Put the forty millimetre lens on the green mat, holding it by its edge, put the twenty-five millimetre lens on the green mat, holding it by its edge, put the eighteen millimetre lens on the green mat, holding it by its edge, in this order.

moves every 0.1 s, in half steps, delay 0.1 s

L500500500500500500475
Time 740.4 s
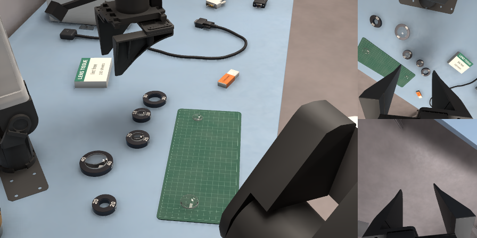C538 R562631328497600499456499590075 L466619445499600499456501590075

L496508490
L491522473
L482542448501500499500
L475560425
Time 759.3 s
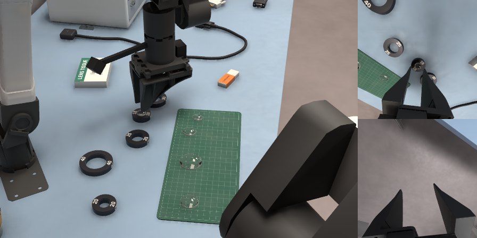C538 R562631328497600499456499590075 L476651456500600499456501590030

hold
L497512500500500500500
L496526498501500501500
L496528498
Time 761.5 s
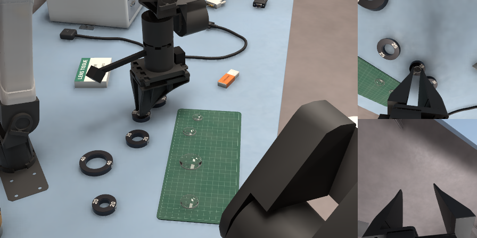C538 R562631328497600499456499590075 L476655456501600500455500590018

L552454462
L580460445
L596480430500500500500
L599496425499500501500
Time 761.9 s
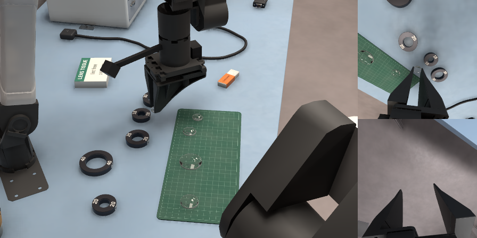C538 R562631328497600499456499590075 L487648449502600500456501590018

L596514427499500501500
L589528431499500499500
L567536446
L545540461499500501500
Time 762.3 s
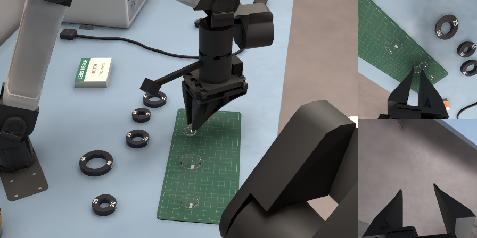C538 R562631328497600499456499590075 L504651436502600499455502589018

L522536477
L506530486498500504500
L502520493
hold
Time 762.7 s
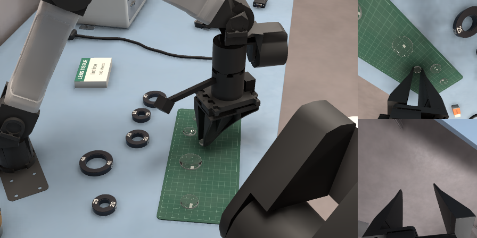C538 R562631328497600499456499590075 L507656433501600499455502589018

hold
L499512493499500501511
hold
hold
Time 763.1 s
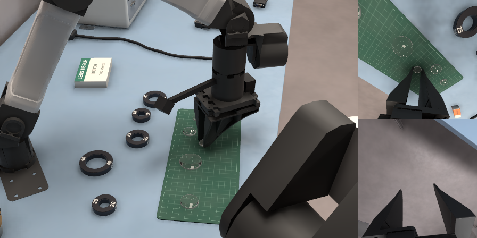C538 R562631328497600499456499590075 L507656433501600499455502589028

hold
L497506494
L500482494500500500500
L502454496500500497540
L500424497499500496540
L499400499499500493540
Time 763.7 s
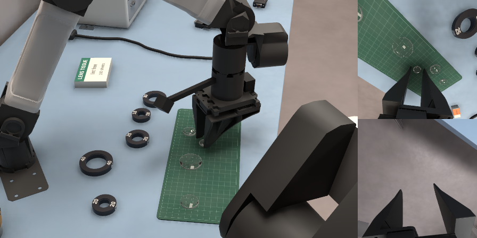C538 R562631328497600499456499590075 L506654433500600499455501589029

L486388499500500492525
L473392500
L469414499
L473438500
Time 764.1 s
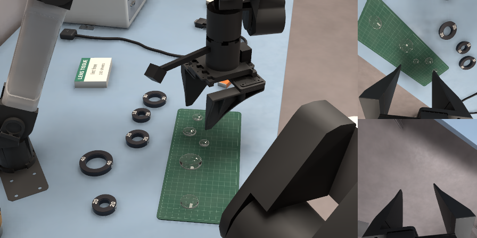C538 R562631328497600499456499590075 L503638433502600499455502589075

L484462501
hold
L500486503
hold
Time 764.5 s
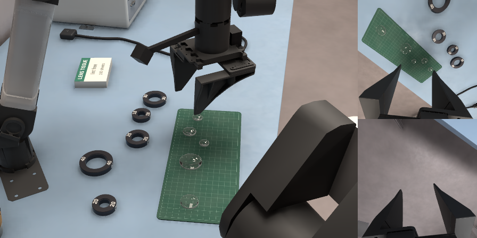C538 R562631328497600499456499590075 L500631432501600499455502589075

hold
hold
hold
hold
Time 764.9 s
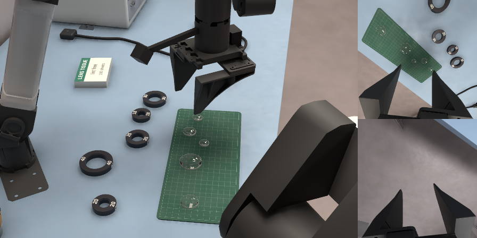C538 R562631328497600499456499590075 L500631433501600499455502589075

hold
hold
hold
hold
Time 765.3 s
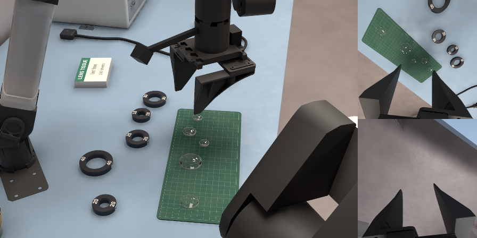C538 R562631328497600499456499590075 L500631433501600499455502589075

done
